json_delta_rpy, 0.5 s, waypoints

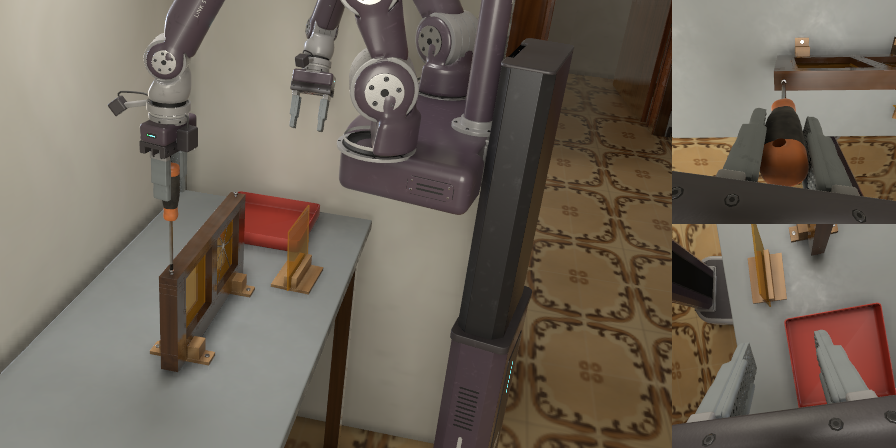R 390 -270 312, -8 42 -90, 98 19 0, 54. L 374 318 373, 1 0 -100, 0 -100 0, 33. Base. Camera -326 1354 928, 32 -84 -44, -92 -39 8

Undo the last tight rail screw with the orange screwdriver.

{"right": {"position": {"x": 0.0, "y": 1.4, "z": 0.1}}, "left": {"position": {"x": 0.2, "y": 1.4, "z": 18.1}, "rotation": {"roll": 0.0, "pitch": 0.1, "yaw": 1.1}, "grip": 0.00}, "base": {"forward": 0.1, "left": -0.1, "turn_left": 0.0}}
